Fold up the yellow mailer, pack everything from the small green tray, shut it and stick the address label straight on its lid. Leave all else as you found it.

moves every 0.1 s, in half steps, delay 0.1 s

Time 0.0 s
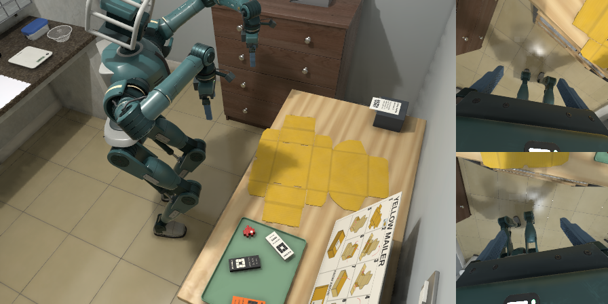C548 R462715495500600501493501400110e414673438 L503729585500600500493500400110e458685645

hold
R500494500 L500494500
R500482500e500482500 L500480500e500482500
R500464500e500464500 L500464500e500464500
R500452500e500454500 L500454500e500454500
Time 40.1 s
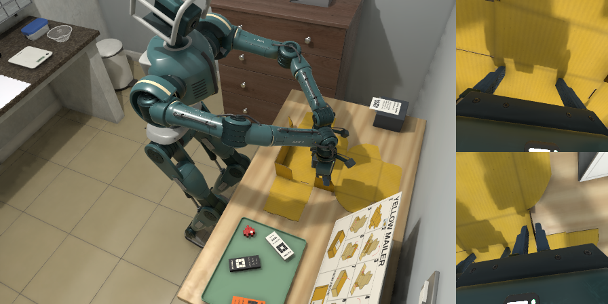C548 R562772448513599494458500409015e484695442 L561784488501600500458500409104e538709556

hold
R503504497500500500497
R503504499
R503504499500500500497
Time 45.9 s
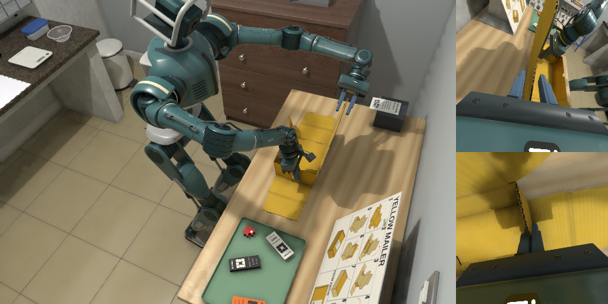C548 R538779459525596489458501409003e472687427 L580740499456552427411484542019e543709582

L482526468500500500500
L489514480
hold
hold
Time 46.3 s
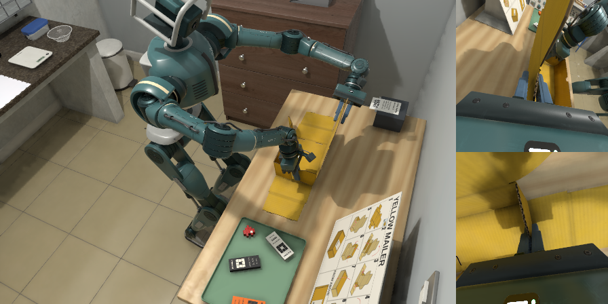C548 R538779459525596489458501409003e472687427 L577743494456552427411484542016e542711581

L502502501500500500484
hold
hold
hold
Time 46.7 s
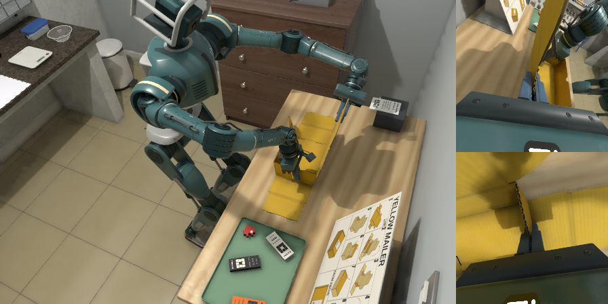C548 R538779459525596489458501409003e472687427 L577743494456552427411484542003e542711581

hold
hold
R500502500500500500500
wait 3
R500502500500500500510 L489504504494500489500
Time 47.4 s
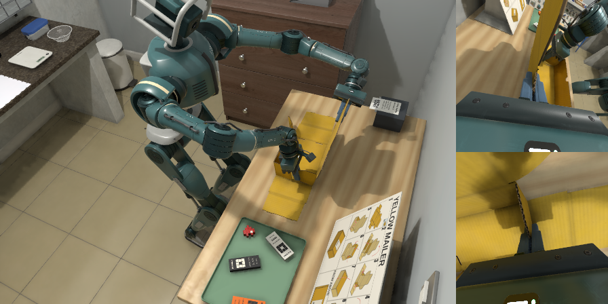C548 R538779459524596489458501409003e472687427 L577743494456552427411484542003e542711581

R500502500500500500513 L476504509490500478500
R502500501 L472504514487500475500
R500496500 L473506512488502477500
R493478501499500502500 L483508508493502486500
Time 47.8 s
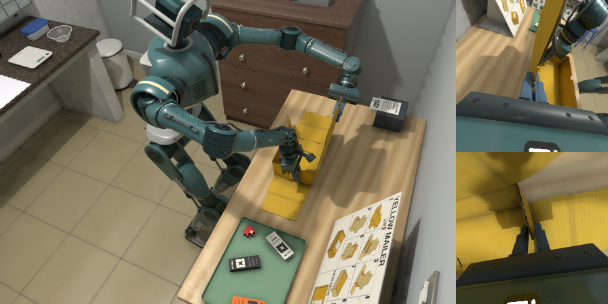C548 R538779459524596489458501409016e472687427 L573743496464553423409500542003e541713595

R485456504
R482434507
R481426504503500499500e470454484
R482440487513500495500e451468467
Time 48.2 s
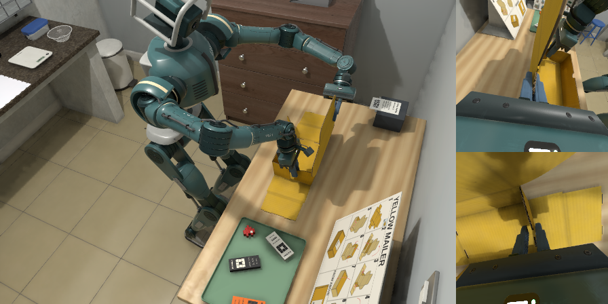C548 R535768460524596489458500409016e468679424 L572743497466553422410505542003e541713596

R481464470522500490497
R482482457530500487500
R485492454532500486497 L497508501
R486496452532500486500 L498506504497500501500
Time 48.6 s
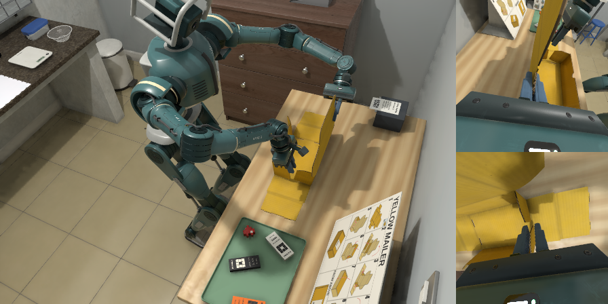C548 R531760453532595506459519411011e451681412 L571743497466553422410505542003e541714597

R485496450532500486500 L501504507497500503500
R482498446532500486500 L503502508496500505500
R480502441532500486497 L505500509495500502500
R474512431528500486500 L505498509495500502500
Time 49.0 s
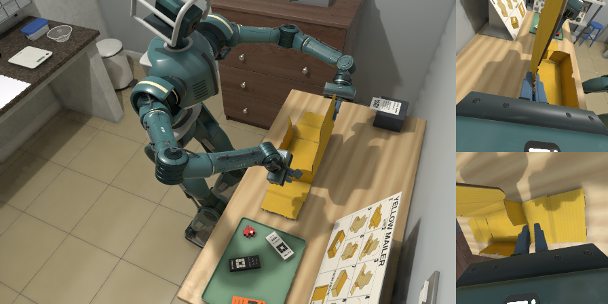C548 R527760441541587528462545419007e434691404 L572743498466550421409505542003e540715598

R467522422523500488497 L504498511494500504500
R464530418519500491500e444536493 L504496511492502503500
R464536423517500492500e460532497 L503498508
R471548441511500494500e478528499 L503500503497500503500
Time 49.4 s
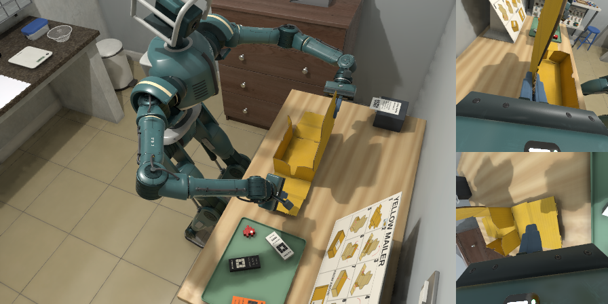C548 R520764424548577542466561428000e421700402 L573741500465546419410505542003e540716599

R478558460506500496500 L501500503497500501500
R491560481
R498554495 L502502501
R500534500
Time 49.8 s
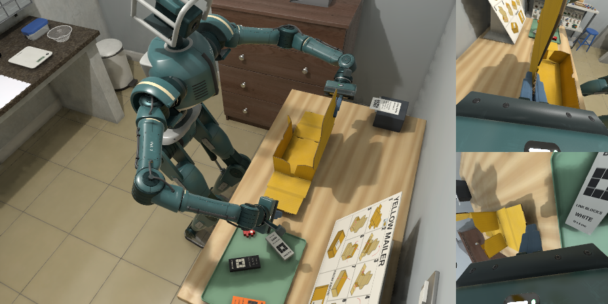C548 R516776417550574545468565431000e422706403 L573741500464545418409505542003e540716599

hold
hold
hold
hold
hold
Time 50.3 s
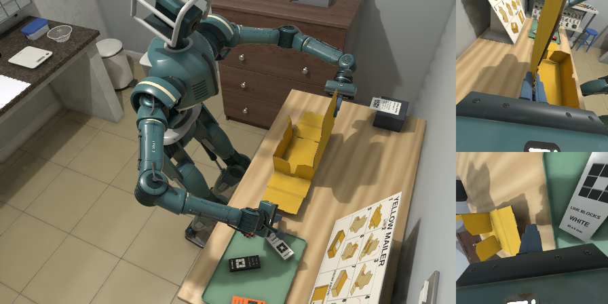C548 R516779417550574545467564431000e422706403 L573741500464545418409505542003e540716599

R499498502
hold
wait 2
R512500523504500500500
R522494545508500497500
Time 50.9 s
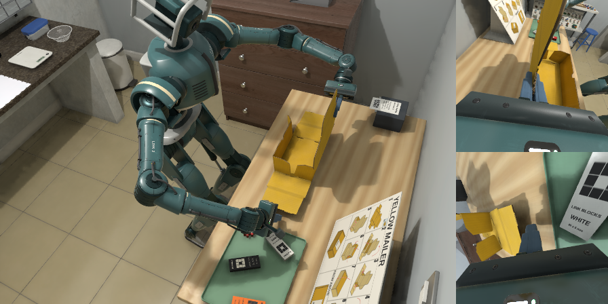C548 R516779417550574545467564431000e422706403 L573741500464545418409505542003e540716599

R527476553509500495500
R525454548509500495516 L500502500
R523442547508500497500 L496500494498500499500
R519442541505500498529e505470498 L496504489501500498500
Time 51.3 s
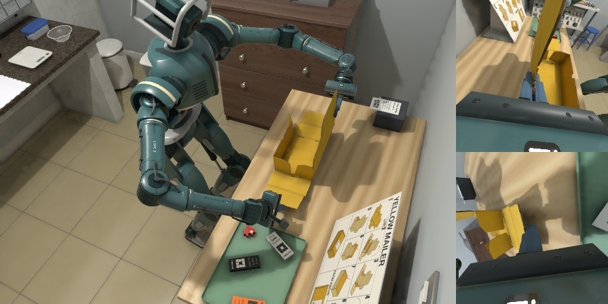C548 R521772428552569550469570435006e424705403 L573742501465547419410505542003e540715599

R517450536e507470499 L495502487500500500500
R519458537500500500525e511482500 L493504486500500500500
R520470539e517484501 L492504488501500498500
R522476545500500500521 L494506489501500498500
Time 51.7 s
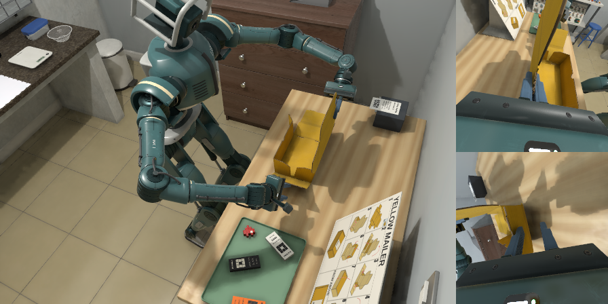C548 R525762436552568551469571436043e426700403 L572743499465551421410505543003e540714598

R529482557498500499500 L494508489501500498500
R536488571497500501509 L494510489503500499500
R539496581494498504500
R538506578491500505500e574466522
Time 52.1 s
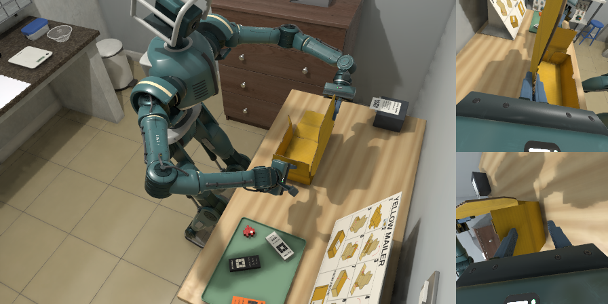C548 R532758450552569550469570435062e436696405 L571743497466552422410505543003e541714597

R531516562481500509500 Le503492499
R525524542470500513500e583440539
R519524526465500515500e575452542
R514524513463500514497e562472538
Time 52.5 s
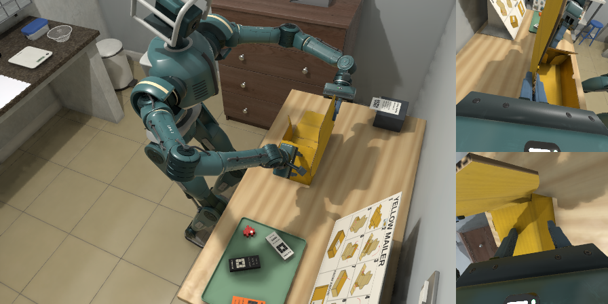C548 R538762462546580537465555425062e453685413 L571743497466552422410505543003e541713597

R511522505464502512500e554482537
R510524498462504512495e550490535
R508524492461504509500e547494536
R507530490462504507494e548500539 L499510497
